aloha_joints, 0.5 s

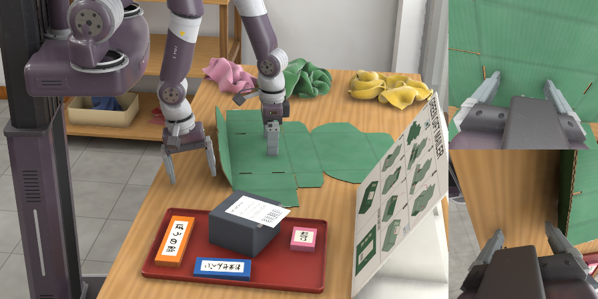R joints 7 10 85 96 -5 -22 -94, 264 -208 32, 19 1 -98, 98 3 19, 88. L joints -26 65 18 73 0 24 28, 464 -11 15, 1 0 -100, 2 -100 0, 94. Torso joints 793. Base. Camera 325 -1778 896, 1 89 -45, 100 -1 0
[-0.459, 1.131, 0.311, 1.273, -0.004, 0.422, 0.480, 1.00, 0.127, 0.183, 1.481, 1.678, -0.086, -0.385, -1.646, 0.94, 0.793, 0.000, 0.000, 0.000]

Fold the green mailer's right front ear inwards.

[-0.459, 1.148, 0.313, 1.264, -0.002, 0.414, 0.473, 1.00, 0.105, 0.240, 1.411, 1.595, -0.099, -0.289, -1.610, 0.94, 0.793, 0.000, 0.000, 0.000]
